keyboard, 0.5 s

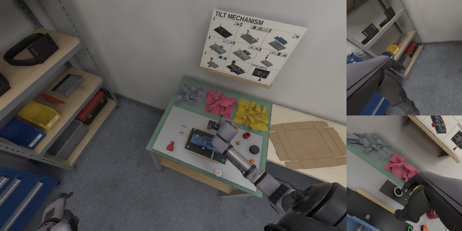R 278 820 378, 0 100 0, 41 0 91, 49, tips 15 15 125, 23 79 125, 5 78 125, -11 40 66, -27 37 60. L -447 779 -23, 0 100 0, 58 0 -81, 96, tips 15 12 123, 26 -105 124, 5 -106 125, -16 -106 122, -40 -102 103. Base. Head -36 60. Camera 1668, 0 87 50, 100 0 0

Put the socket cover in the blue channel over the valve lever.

R> d9 f13 w38 e34
